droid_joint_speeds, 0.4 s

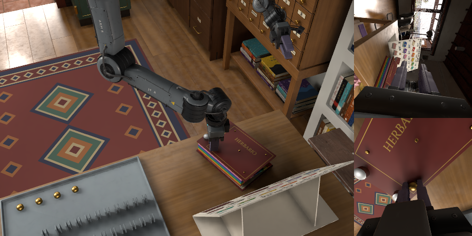R joints 2 7 -10 84 -53 -81 22, 392 -175 74, 0 0 -100, 65 -76 0, 20. L joints 12 62 -73 89 33 33 -42, 430 260 225, 68 -73 -8, -2 -13 99, 29. Torso joints 685. Base. Camera 801 -876 1081, -43 53 -73, 79 62 -2

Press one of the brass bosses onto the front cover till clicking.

[-0.01, -0.02, 0.03, 0.02, -0.02, -0.03, 0.00, 0.65, 0.00, 0.00, 0.00, 0.00, 0.00, 0.00, 0.00, 0.70, 0.001, 0.000, 0.000, 0.000]
